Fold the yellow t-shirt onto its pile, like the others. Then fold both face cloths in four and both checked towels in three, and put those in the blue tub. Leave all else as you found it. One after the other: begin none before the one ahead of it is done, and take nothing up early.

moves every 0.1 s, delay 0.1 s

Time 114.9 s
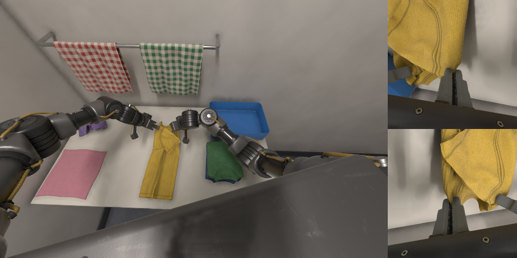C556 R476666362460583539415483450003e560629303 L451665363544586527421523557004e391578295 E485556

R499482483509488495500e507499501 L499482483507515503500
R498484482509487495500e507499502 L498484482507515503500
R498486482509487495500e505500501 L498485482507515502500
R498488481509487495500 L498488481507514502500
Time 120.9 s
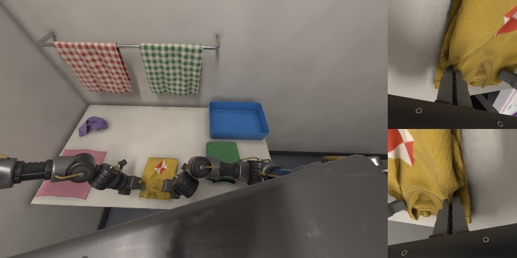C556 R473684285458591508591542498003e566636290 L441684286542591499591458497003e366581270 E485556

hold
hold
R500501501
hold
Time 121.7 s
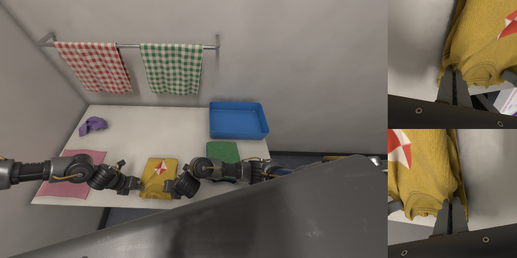C556 R474684284458590508591542497010e567636290 L440684286542591499591458498013e365581269 E485556

R505499500 L495499500
R505499500 L495499500
R505499500 L495499500
R505499499 L495499500
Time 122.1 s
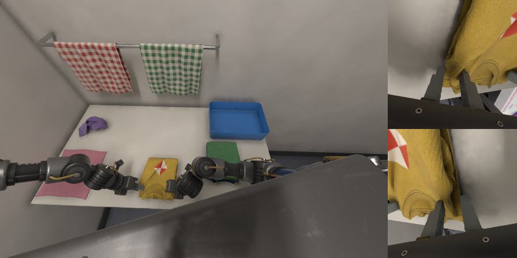C556 R477684285458590508591542498026e569636290 L438684286542591499591458497026e364580268 E485556

R505499499 L495499500
L497499500
hold
hold
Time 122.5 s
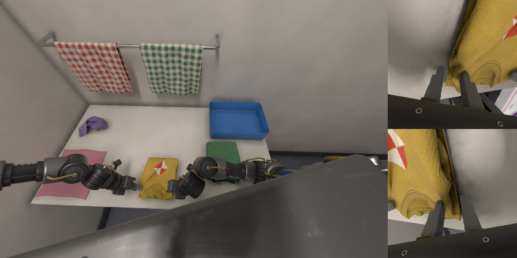C556 R478683284458590508591542498026e570636290 L436683286542591499591458497026e363580267 E485556

R504497500 L496497501
R509494501 L491494501500500501500
R513490501500501499500e499497508 L488490501
R514487502500502499506e492492521 L487487502499500502506
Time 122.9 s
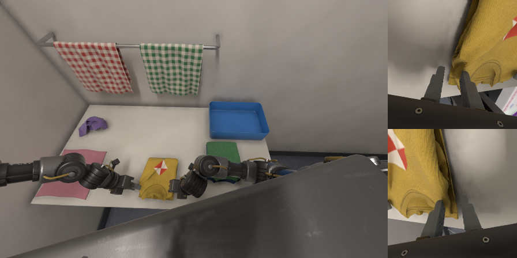C556 R481681284459591509591542497026e571636291 L433681286541591499591459497026e361577266 E485556

R513484505499504498500e484481541 L489485506499498503500
R512483508499506498511e476460567 L492483508498496503509
R513483512499508497500e471445577 L494482512498495503500
R516484515498508496506e470441567 L495482515498495503505
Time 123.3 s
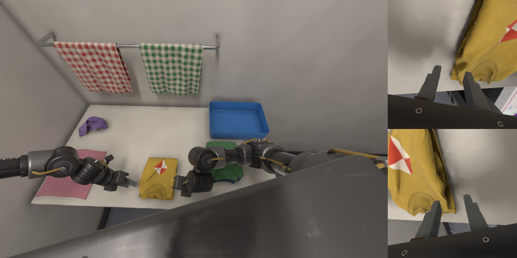C556 R487673288461591512591540489037e563621315 L429674289538593499593462503038e360571267 E485556

R514483518498508496500e474446550 L497482517498495503500
R512483521498508496504e480452538 L498482519498495504505
R509483521498508497500e486457529 L499483522498496504500
R507484521499507497500e490461524 L500484522498496503500
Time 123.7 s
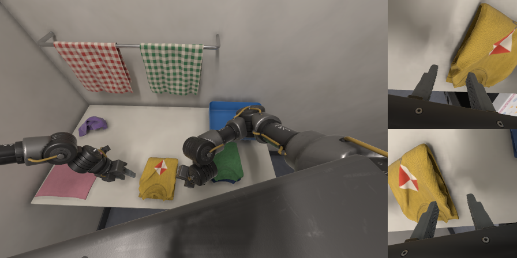C556 R492666296466593514590536477047e554600333 L428666298533594499594467511048e362564273 E485556

R504487518499505498500e494469517 L501487518499497502500
R501491514499504498500e497478512 L500491514499498501500
R500495508e498487506 L500495508
R500498502500500500503 L500498502500500501503
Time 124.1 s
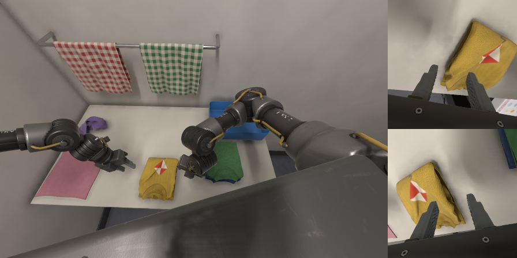C556 R493662302470594515590534471047e553590338 L428662304531595498594469514048e364561276 E485556

R501500499500500500500
hold
hold
hold
R498500502499502500500
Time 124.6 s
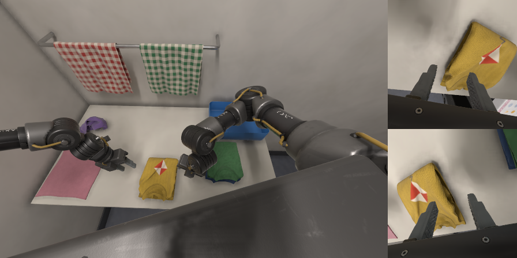C556 R493662302470594515590534471050e553590338 L428662304530595498594470514051e364561276 E485556

R496500504497505500500e497490504
R494500506496508499500e492484507
R492500508495510499500e492482507
R490500508493512499500e493482506
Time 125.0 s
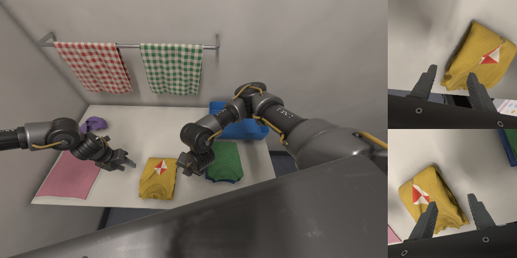C556 R491662304472595513587531462050e550585340 L428662304530595498594470514051e364561276 E485556

R489500509492513499500e493482506
R489500510492513499500e493483505
R489501510493513499500e495489503
R488501509493513499500
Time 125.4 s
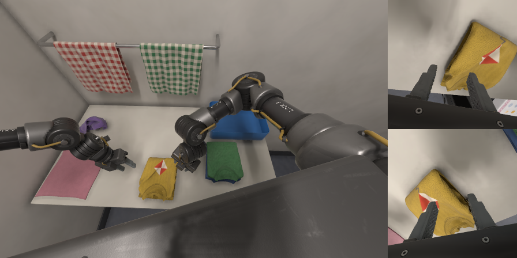C556 R486662308475597508578524442050e547578342 L428662304530595498594470514051e364561276 E485556

R488501508492513499500
R488502508492513499500
R488503509493514499500
R488503508493514499500
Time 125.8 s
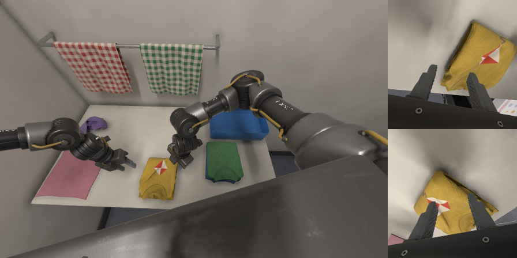C556 R481663312478598501565516426050e546579341 L428662304530595498594470514051e364561276 E485556

R488502507493513499500
R487502507493513499500
R487503508493513499500
R487504508492513499500
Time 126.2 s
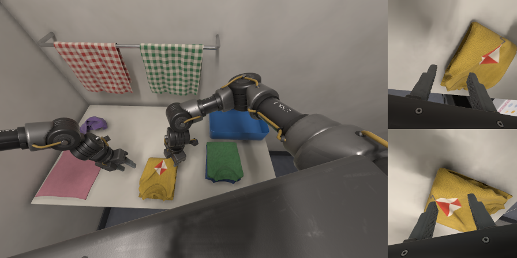C556 R475664315480598495549506413050e543581340 L428662304530595498594470514051e364561276 E485556

R488504507492514499500
R487504507493514500500
R486505507493513499500
R485507507493513497500
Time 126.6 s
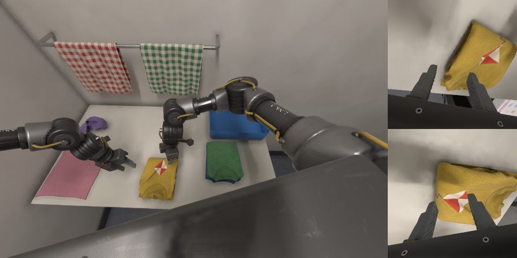C556 R469666318479597488530494405050e540583338 L428662304530595498594470514051e364561276 E485556

R483510507494513495500
R483514507494513494500
R485518506494513494500
R490520504496510496500
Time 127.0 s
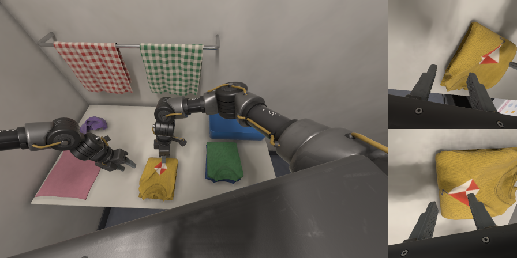C556 R462672322484597482510483402050e530586333 L428662304530595498594470514051e364561276 E485556

R495520502498507497500
R499521501
R500520500500501500500
R500516500
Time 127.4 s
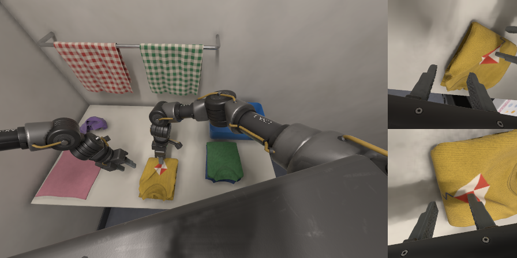C556 R460681322486597480500479402050e525590329 L428662304530595498594470514051e364561276 E485556

R501512500
R501507500
hold
R500500500
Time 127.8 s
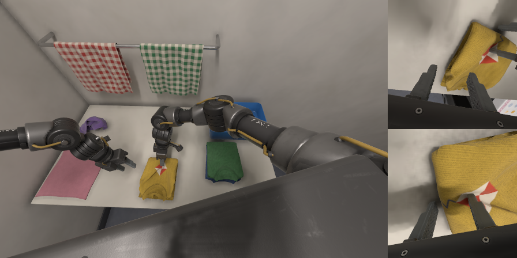C556 R460685322486597480500479402050e525592328 L428662304531595498594470514051e364561276 E485556

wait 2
R500501500
R500502500
R500502500
R500502500
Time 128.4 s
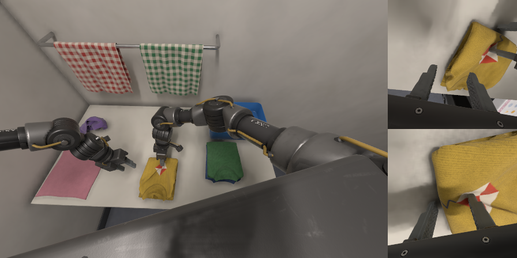C556 R460686322486597480500480402050e524592327 L428662304531595498594470514051e364561276 E485556

R500503500
R500503499
R500502499
R500502500
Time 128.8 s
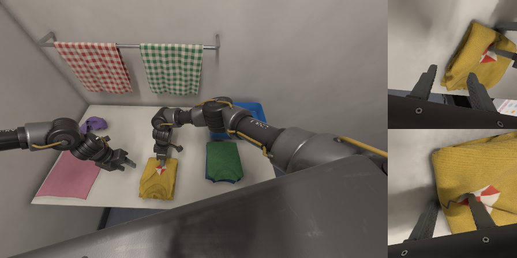C556 R460687322486597480500480402050e524593327 L428662304531595498594470514051e364561276 E485556

R500503500
R500503500
hold
R500503500499500500493
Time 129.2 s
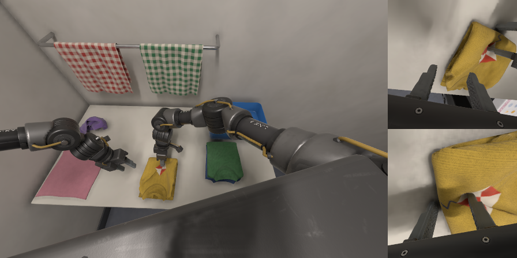C556 R460687323486597480500480402050e524593327 L428662304530595498594470514051e364561277 E485556

hold
R500503499499500500487 L500500501
R500503498
R500502496500500500494
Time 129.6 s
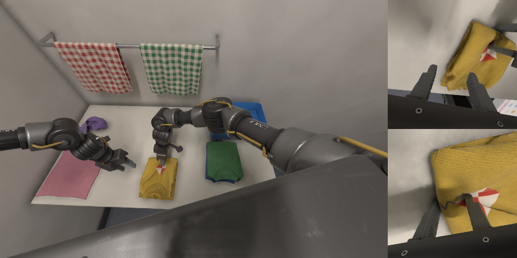C556 R460688322486597480500480402037e523593326 L428662304530595498594470514051e364561276 E485556

R500502496
R500502497499500500494
R500502497
R500502498499500500493
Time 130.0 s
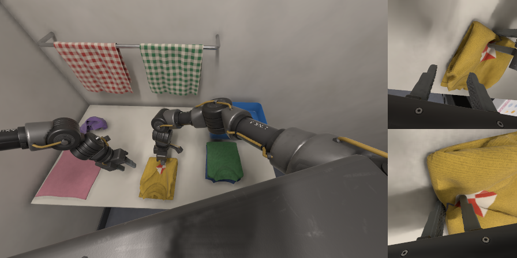C556 R460688322486597480500480402025e523594326 L428662304530595498594470514051e364561277 E485556

R500502497
R500502498500500501494
R500503497
R501503498500500500495
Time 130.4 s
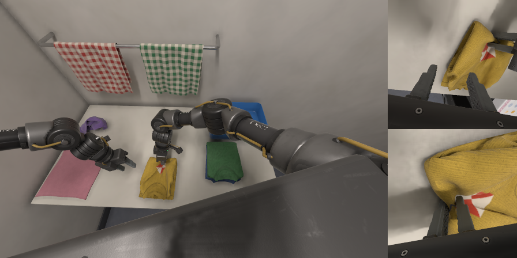C556 R460688321486597480500479402014e524594326 L428662304531595498594470514051e364561277 E485556

hold
R500503499500500500495
R500503498500500500495
R501503498
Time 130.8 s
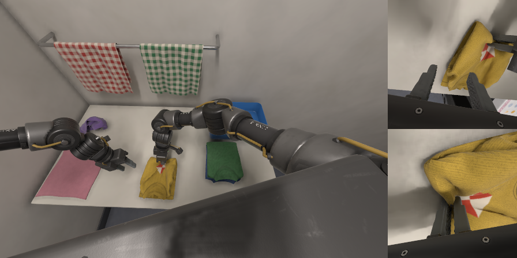C556 R460688320486597479500479402007e524594326 L428662304530595498594470514051e364561277 E485556

R501503498
hold
R501502499
hold
hold
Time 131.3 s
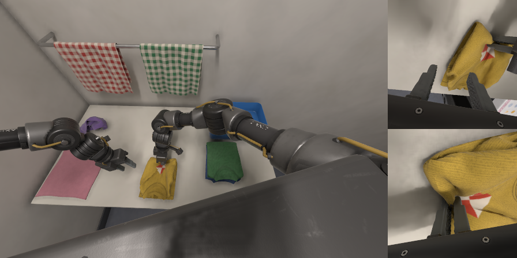C556 R460688320486597479500479402007e524594326 L428662304531595498594470514051e364561277 E485556

R500497499
R501490499
R501482499
R501475499499500500500
R500470499498500500500
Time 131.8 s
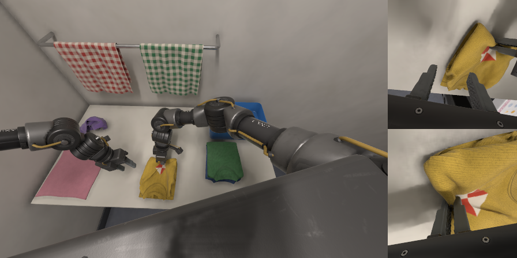C556 R460682319486597479500479402007e527591329 L428662304531595498594470514051e364561276 E485556

R500468497498500499500
R500467496498500500500
R501467495497500500500e505479512
R502465495497499501500e504471515
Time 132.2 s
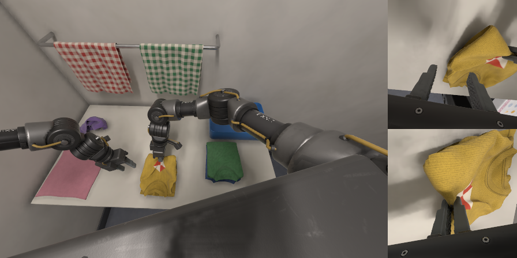C556 R460668318485596477500476403006e529584334 L428662304531595498594470514051e364561276 E485556

R503464493497499501500e505466515
R505463490497499501500e507464514
R507463489497500501500e508469512
R508465489497500500500e509475509
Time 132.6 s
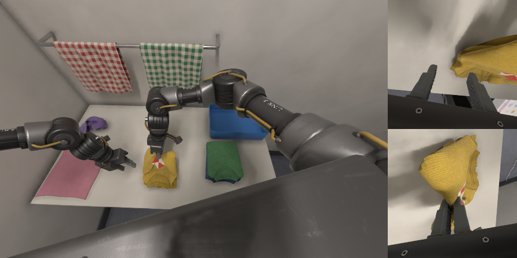C556 R462652314484595473502473404006e532570340 L428661304531595498594470514051e364561276 E485556

R508467489496499501500e509473509
R509471489496499501500
R510474490497499501500
R511479491497499500500
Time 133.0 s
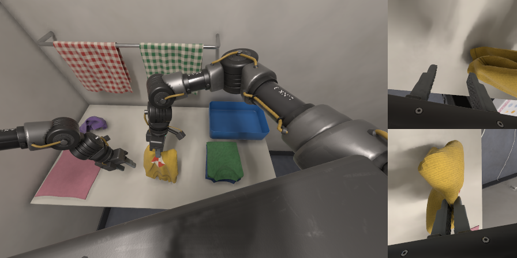C556 R466638310483594469502469405006e536560343 L428661304530595498594470514051e364560276 E485556

R514484492497500499500
R519487492497500499500
R524488492496499499500
R529489493496499498500e522486506
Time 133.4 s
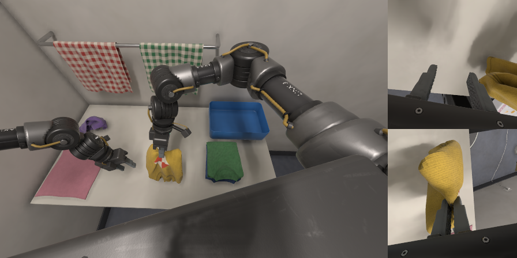C556 R473632306484593466503465406006e544558345 L428661304531595498594470514051e364560276 E485556

R534491493497500497500e524482506
R537492493497500498500e529489506
R537494493496499498500e531496504
R536495495497499498500
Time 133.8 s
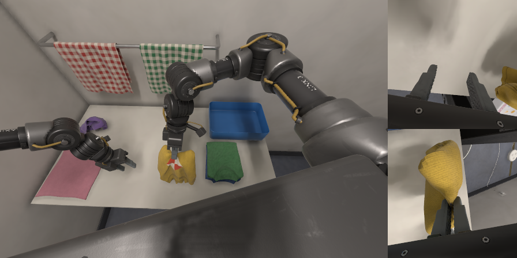C556 R488629303487591461502461408006e556554348 L428662304531595498594470514051e364561277 E485556

R536497495497500498500
R534499495497500497500
R533499496
R532500496499499498500
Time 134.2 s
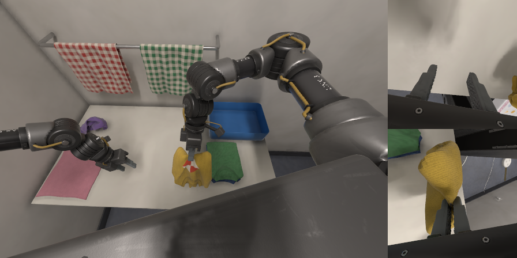C556 R502628301490590458501458409006e568554348 L428662304531595498594470514051e364561276 E485556

R533500496498500497500
R532500496498500497500
R533500496498500498500
R533501496498500498500
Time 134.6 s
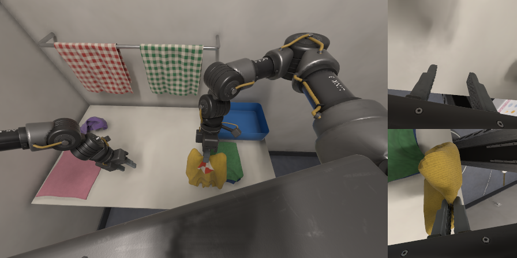C556 R517628300493590457500457410006e581554346 L428662304531595498594470514051e364561276 E485556

R533501497499500497500
R533501497499499497500e526494493
R533501497498499497500e527495492
R530501498e526493492
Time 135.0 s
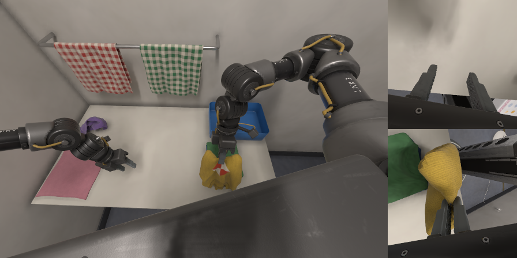C556 R531627299496589455499455411006e593552344 L428661304530595498594470514051e364561276 E485556

R527501499499500498500e521488492
R522501499e518491495
R515501498499500499500e513498495
R508500499499500499500e507499498
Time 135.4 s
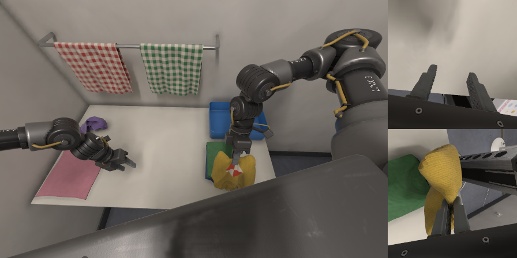C556 R542628298498589454498454411006e601549341 L428662304530595498594470514051e364561277 E485556

hold
hold
hold
hold
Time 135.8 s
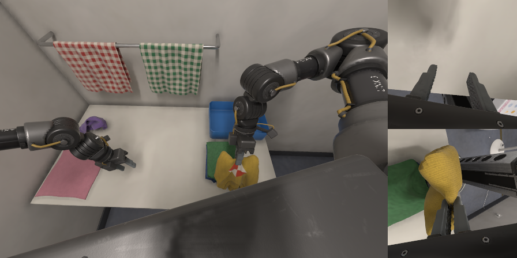C556 R543628298499589454497454411006e602549340 L428661304530595498594470514051e364560276 E485556

hold
hold
hold
hold
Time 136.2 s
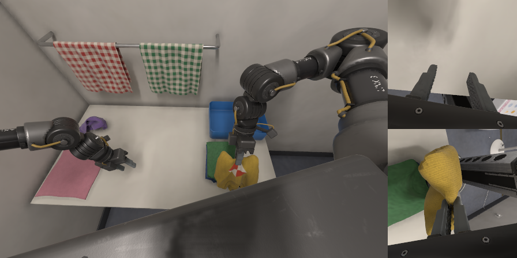C556 R543628298499589454497454411006e602549340 L428661304530595498594470514051e364560276 E485556

hold
hold
hold
hold
hold
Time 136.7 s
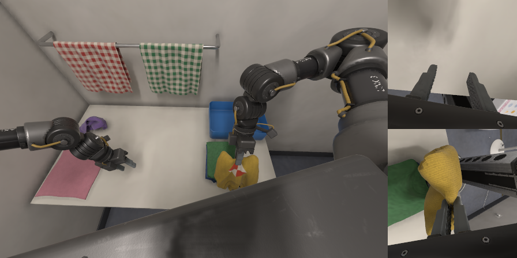C556 R543628298499589454497454411006e602549340 L428661304530595498594470514051e364560276 E485556

hold
R500501504499500500500
R500502508498500500500
R500503512497500500500
R500504515496500500500
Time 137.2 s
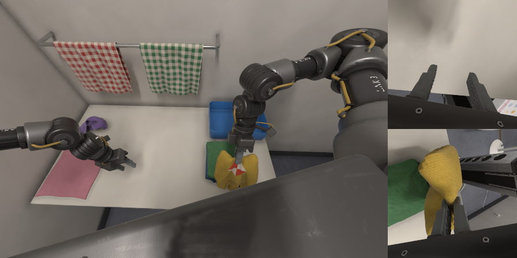C556 R543629300499588452497452412006e602549340 L428661304530595498594470514051e364560276 E485556

R500506517496500500500
R500508518496500500500
R500509518497500500500
R501510518498500500500e494498503
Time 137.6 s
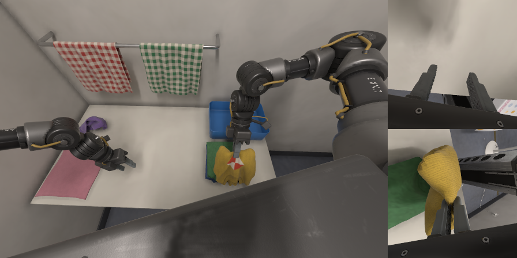C556 R543632308499585447497447415006e601551341 L428661304530595498594470514051e364560276 E485556

R501511518e492494503
R501512518499500500500e491496504
R500512517
R501513516499500500500
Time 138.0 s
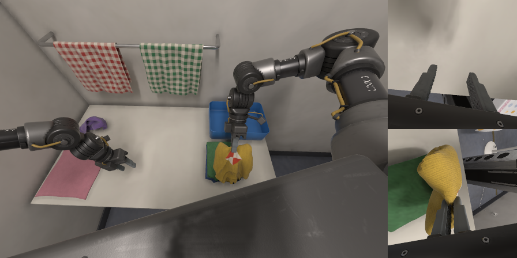C556 R543637316499583445498445417006e597550342 L428662304531595498594470514051e364561276 E485556

R501514515
R501514515501500500500
R500515514
R500516514502500500500
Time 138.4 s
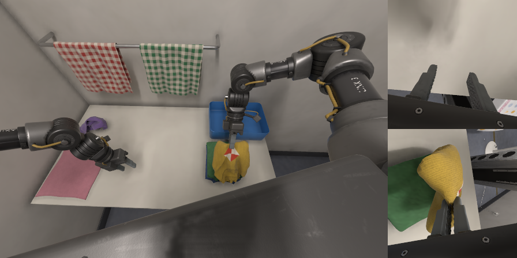C556 R544643322499583445498445417006e594554343 L428662304530595498594470514051e364561276 E485556

R501516513502500500500
R501516512502500500500
R500517512502500500500
R500517512502500500500
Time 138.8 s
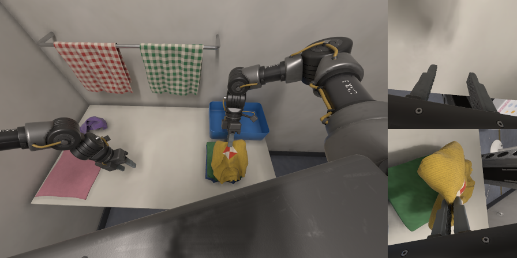C556 R544651328499585447498447415006e591557344 L428662304530595498594470514051e364561276 E485556

R500517512503500500500
R501517512503500500500
R501517512503501500500
R501518511503501500500
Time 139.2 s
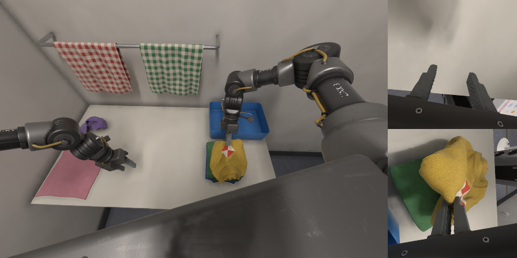C556 R544658333499587450498450414006e588561344 L428662304530595498594470514051e364561276 E485556

R500518511503500500500
R500518510503500500500
R500519509503500499500
R500519509503500500500
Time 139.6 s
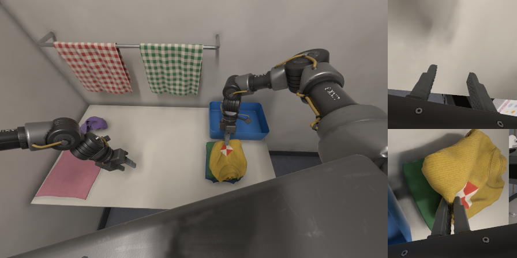C556 R544666338498588453497453412006e585566344 L428662304530595498594470514051e364561276 E485556

R500517508503500500500
R501515507
R501512505502500500500
R500509503
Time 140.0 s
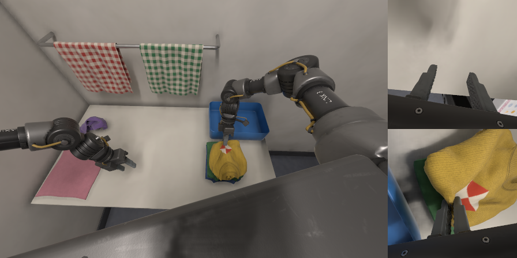C556 R544674341499590456497456410006e582570344 L428662304530595498594470514051e364561276 E485556

hold
R500502500501500500500
hold
hold
